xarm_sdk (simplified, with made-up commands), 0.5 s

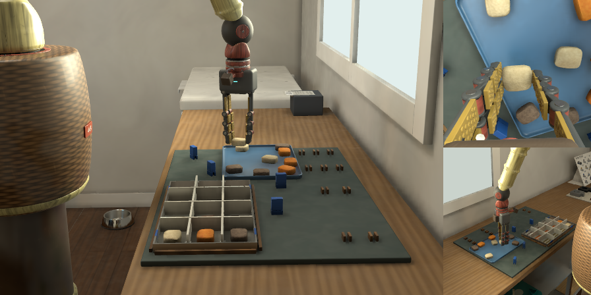R 554 202 88, 1 0 -100, 96 -29 1, 38. Camera 583 -1283 487, -5 96 -28, 100 5 -2
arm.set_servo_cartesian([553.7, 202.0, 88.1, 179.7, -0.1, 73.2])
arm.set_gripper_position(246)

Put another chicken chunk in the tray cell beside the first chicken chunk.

arm.set_servo_cartesian([520.3, 83.9, 88.6, 179.8, 0.0, 52.6])
arm.set_gripper_position(235)
